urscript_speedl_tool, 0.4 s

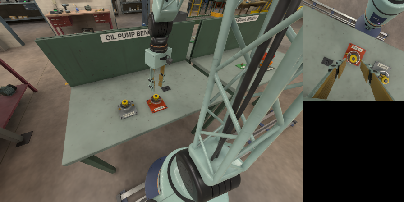R 35 450 527, 0 100 0, -76 0 -65, 61. Base. Camera 636, 0 76 66, 100 0 0

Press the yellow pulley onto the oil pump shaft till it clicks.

halt
